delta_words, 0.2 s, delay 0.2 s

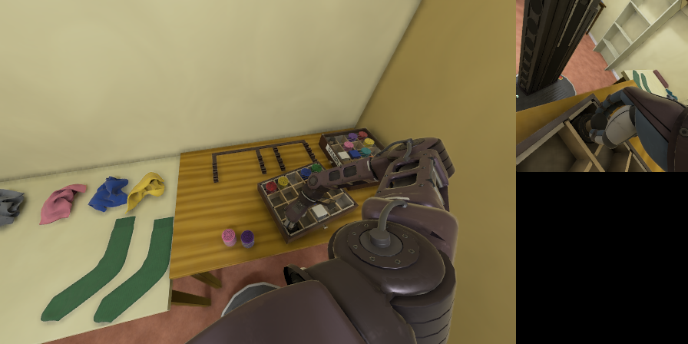R 137 655 269, -2 100 2, -77 0 -63, 24, tips 13 21 104, 20 58 105, 5 59 105, -9 35 47, -18 35 43. Base. Camera 1547, 0 78 63, 100 0 0

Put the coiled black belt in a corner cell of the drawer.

R right 1 down 2 tipaway 0 open 10t500496500i500505500m500506500r500500500l500500500
